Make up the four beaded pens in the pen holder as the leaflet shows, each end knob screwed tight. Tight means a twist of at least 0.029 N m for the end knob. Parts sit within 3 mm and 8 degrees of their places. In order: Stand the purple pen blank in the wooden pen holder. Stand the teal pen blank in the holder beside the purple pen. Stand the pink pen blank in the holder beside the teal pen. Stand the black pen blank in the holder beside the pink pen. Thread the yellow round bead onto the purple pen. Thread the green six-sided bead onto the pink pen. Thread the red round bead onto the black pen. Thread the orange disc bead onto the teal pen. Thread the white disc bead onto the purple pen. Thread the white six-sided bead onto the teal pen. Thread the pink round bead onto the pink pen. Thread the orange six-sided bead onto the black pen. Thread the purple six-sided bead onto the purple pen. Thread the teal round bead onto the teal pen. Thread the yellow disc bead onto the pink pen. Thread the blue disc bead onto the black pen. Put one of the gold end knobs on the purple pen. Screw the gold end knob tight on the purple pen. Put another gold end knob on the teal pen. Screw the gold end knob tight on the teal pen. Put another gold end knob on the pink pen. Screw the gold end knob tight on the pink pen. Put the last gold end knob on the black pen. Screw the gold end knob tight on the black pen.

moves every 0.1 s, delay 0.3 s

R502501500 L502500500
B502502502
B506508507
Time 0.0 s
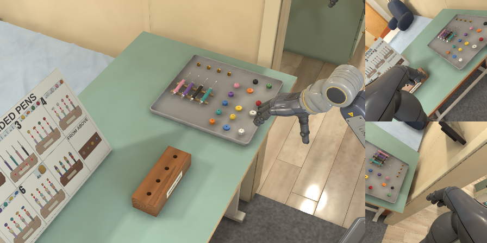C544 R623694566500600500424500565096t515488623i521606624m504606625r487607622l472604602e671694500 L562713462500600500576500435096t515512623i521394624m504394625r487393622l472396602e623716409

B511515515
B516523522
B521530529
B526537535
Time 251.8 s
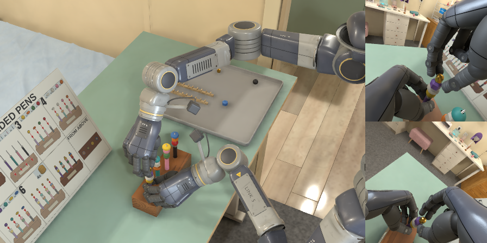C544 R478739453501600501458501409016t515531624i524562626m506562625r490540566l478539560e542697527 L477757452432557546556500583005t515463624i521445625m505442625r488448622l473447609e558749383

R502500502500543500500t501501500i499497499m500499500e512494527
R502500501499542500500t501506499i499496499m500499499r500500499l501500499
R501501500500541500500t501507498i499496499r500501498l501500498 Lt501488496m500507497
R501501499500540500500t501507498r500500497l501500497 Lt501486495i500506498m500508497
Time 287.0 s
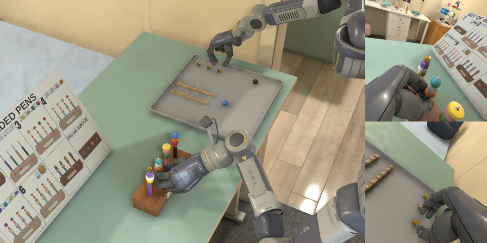C544 R533766597499600500411499546020t514530624i524565625m506565625r490540566l478539560e625682566 L484757464431557544554500584005t515460623i521442625m505439625r488446622l473445609e554747392

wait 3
R500499498
hold
R500500498
hold
hold
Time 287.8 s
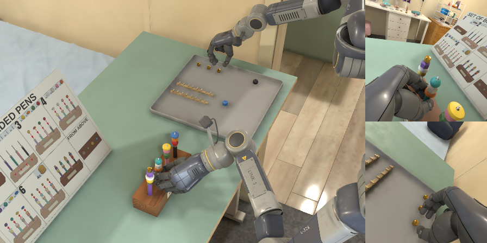C544 R533766597499600500411499546020t515530624i524565625m506565625r490540566l478539560e625682566 L483757464431557544554500584005t515460623i521442625m504439625r488446622l473445609e554747392

R500508498500501499500 Lt502486495m500508497
R499516498
R499518498
R500514499
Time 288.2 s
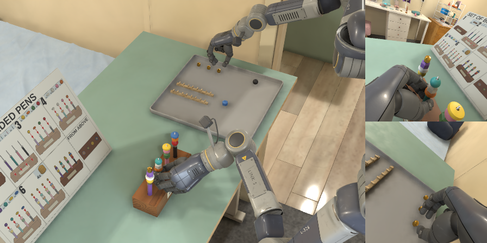C544 R533766597499600500411499546020t515530624i524565625m506565625r490540566l478539560e625682566 L483757464431557544554500584005t515460623i521442625m504439625r488446622l473445609e554747392

R501508499
hold
hold
Rt500503500i500498500m500496500
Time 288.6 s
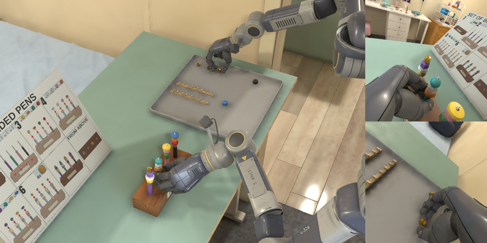C544 R532773597500600499411500547020t515530624i524565625m506565625r490540566l478539560e622685567 L483757464431557544554500584005t515461623i521442625m504439625r488446622l473445609e554747392

Rt500504500i500497500m500495500
Rm500495500
Rt500504501i500497501m500495500
Ri500497501m500495500
Rt500504500i500496500m500495500
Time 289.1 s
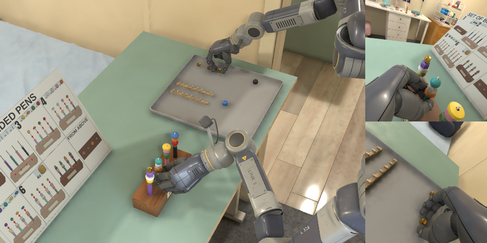C544 R532773597500600500411500547016t515532624i524563625m506562625r490540566l478539560e622686566 L483757464431557544554500584005t515461623i521442625m504439625r488446622l473445609e554747392

Rt500503500i500494500m500497500
Rt500502499i500494499m500500499
Rt500501499i500495500
Rt500504499i500499500m500498499
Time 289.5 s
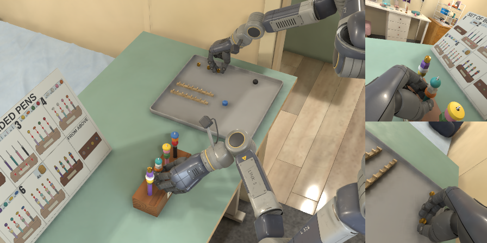C544 R532773597500600500411500547009t515534625i524560626m506557626r490540566l478539560e622686566 L483757464431557544554500584005t515461623i521442625m504439625r488446622l473445609e554747392

Rt501509498i499498499m500495499r500500498l501500499
Rt501508498i499499499r500500497l501500497
R501498499i499498499
R500490499r500500497e499490501
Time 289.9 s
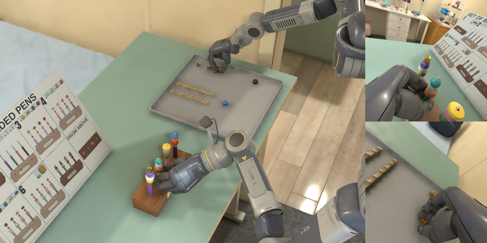C544 R532773597500600500411500547007t515534625i524555626m506557625r490540566l478539560e622686566 L483757464431557544554500584005t515461623i521442625m504439625r488446622l473445609e554747392

R499481497500499500500i499496499r500501498l500501498
R497478488501495500500
R493479477501490500500 Lm501509496l498500500
R490482468500486500500
